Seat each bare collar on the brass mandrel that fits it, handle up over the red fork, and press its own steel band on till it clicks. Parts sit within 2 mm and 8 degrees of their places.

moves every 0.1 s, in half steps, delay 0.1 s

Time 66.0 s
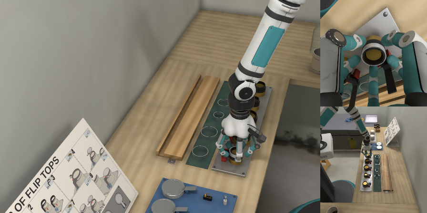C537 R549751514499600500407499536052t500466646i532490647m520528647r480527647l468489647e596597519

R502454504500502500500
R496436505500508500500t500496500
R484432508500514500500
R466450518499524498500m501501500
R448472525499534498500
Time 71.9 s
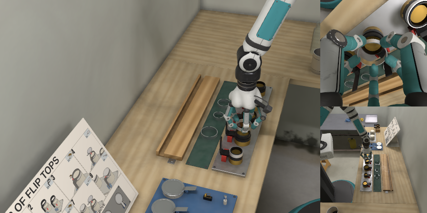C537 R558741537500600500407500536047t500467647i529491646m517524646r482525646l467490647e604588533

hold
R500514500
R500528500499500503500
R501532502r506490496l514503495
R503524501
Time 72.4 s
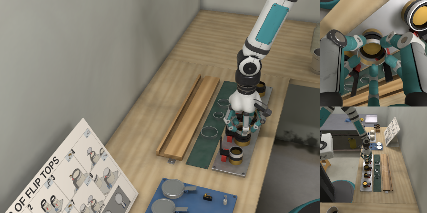C537 R557746537499600500407499536047t500467647i529491646m517524646r482525646l467490647e602590533

R503520501
R503518501
R501512502
hold
hold
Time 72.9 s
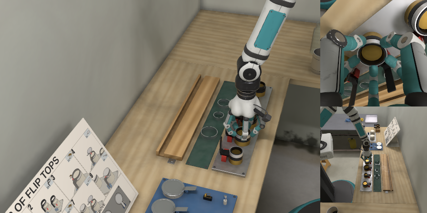C537 R558750537499600500407499536047t500467646i529491646m517524645r481525646l468489647e599594533

R501510502t500512496i485504494m492489495r508488495l517504494
R501516502t500517493i478506489m488482490r513482490l525507489
R503520501t500519492i476507488m487481489r514480488l527507487
R503524501m486481489r515480488l527509487
Rt500519492i476508488
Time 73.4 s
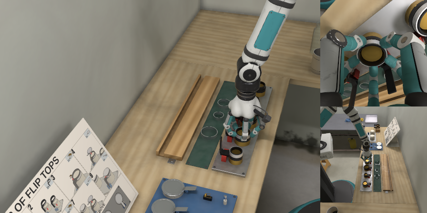C537 R558751537499600500407499536046t500467646i528491646m517523645r482525645l468490646e598594533

Rt500515494i482506491m490485492r511485492l520507491
R503510501t500505498i493502498m496495498r504495498l507502498
R503498501t500499500i500500501m500500501r500500501l500499500
R501498502i501500500r499500500l500499500
Rt500499500m501500500l500499500
R503498501i501500499m500500499r500500499
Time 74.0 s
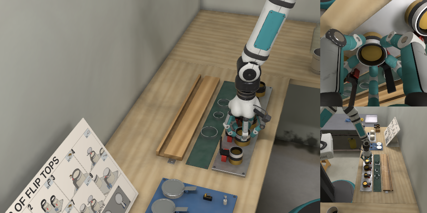C537 R557750537499600500407499536049t500465647i530490646m517524646r481526646l466489647e598594533

R503498501t500498500i502499500m502502499r499502500l498500500
Rt500494500i508497500m505507500r496506500l495498500
Rt500494500m506508501r495507501l494498500
Rt500497500r497505500l496499500
Rl499500500
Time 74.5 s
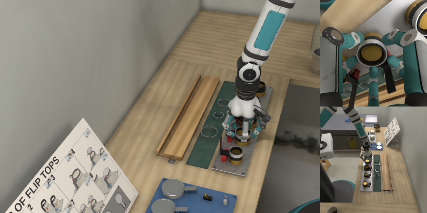C537 R558750537499600500407499536057t500461647i534489646m520528645r479529646l463488647e598594533

Ri501500501r500501500
hold
hold
R501478502t500499500i501499500m501502501r499501501l499500500
R501456502500502500500
R497438504500506500500m501501500r499501500
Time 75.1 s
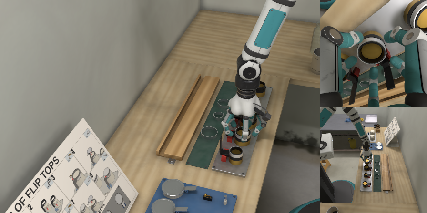C537 R557747537499600500407499536067t500459647i539487647m524533647r476533647l461487647e599593533

R492436506500512500500i501500500
R476450515500522500500
R461470521499532498500
R452488525499536498500
R450496529500536500500
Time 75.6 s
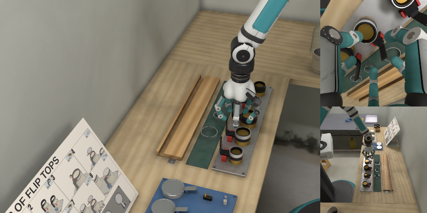C537 R551735540499600500416500554068t500458647i540487647m525534646r476534646l460487647e606586534

R450498529500536500500
R451498526500536500500
R451500526500534500500
R453506527500534500500
R460520523500532500500
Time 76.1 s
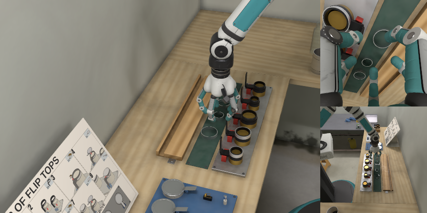C537 R537735547500600500438500578068t500458647i540487647m525534646r475534646l460487647e600592537

R471534518500526500500
R485540510
R496538505501504502500
R501522502
hold
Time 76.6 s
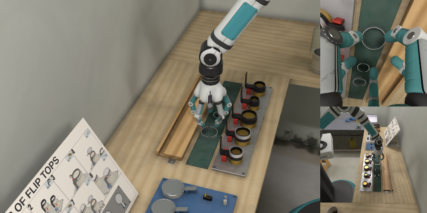C537 R531745550501600500451500587068t500458647i540487647m525534646r475534646l460487647e593601540

hold
hold
hold
R502520499
R504540498
R502554499
